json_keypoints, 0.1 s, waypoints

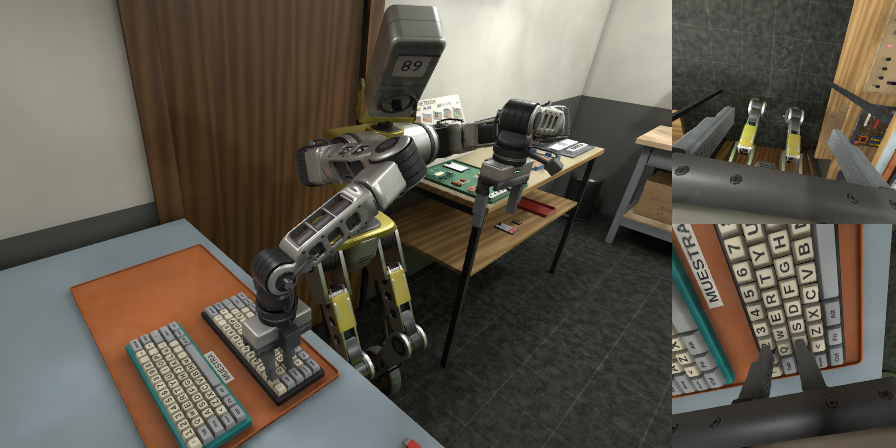R 357 -491 45, 1 0 -100, -12 99 0, 27. L 398 14 243, 0 0 -100, 0 -100 0, 110. Base. Camera 822 -720 619, -71 52 -47, 57 82 4
{"right": {"points": [356.0, -490.4, 165.2, 359.6, -513.8, 45.2, 354.2, -467.3, 45.1]}, "left": {"points": [398.5, 13.7, 363.0, 398.6, -51.5, 243.1, 398.3, 78.5, 242.9]}, "base": [0.0, 0.0, 0.000]}

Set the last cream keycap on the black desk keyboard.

{"right": {"points": [355.6, -490.4, 165.3, 359.0, -511.8, 45.4, 354.0, -469.3, 45.3]}, "left": {"points": [398.6, 13.5, 362.9, 398.8, -51.7, 243.0, 398.5, 78.3, 242.8]}, "base": [0.2, 0.0, 0.000]}
